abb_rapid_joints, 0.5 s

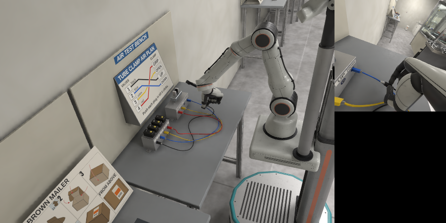R joints 1 13 127 -64 59 129, 508 -141 44, 21 0 -98, -27 -96 -6, 0, tips 25 52 155, 26 79 157, 10 64 89, -14 61 80, -31 59 72. Torso joints 525. Base. Camera 26 1228 1122, 39 -70 -60, -91 -40 -13
MoveAbsJ [1.1,12.6,127.5,-64.4,58.7,128.5], vmax, fine, tool0;
g_MoveTo 0.0;
Set_thumb [24.6,52.5,154.7];
Set_index [25.8,79.2,157.1];
Set_middle [9.6,64.0,89.5];
Set_ring [-14.4,60.6,79.6];
Set_little [-31.0,59.1,72.3];
Set_torso [525.1];
Set_base [0.0,0.0,0.0];

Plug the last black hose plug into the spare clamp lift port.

MoveAbsJ [0.0,16.7,122.9,-67.9,51.8,127.0], vmax, fine, tool0;
Set_thumb [25.6,64.3,148.6];
Set_index [27.9,67.9,150.8];
Set_middle [9.5,64.1,89.9];
Set_ring [-14.6,60.8,79.0];
Set_little [-30.2,59.1,72.4];
Set_base [0.2,0.0,0.0];
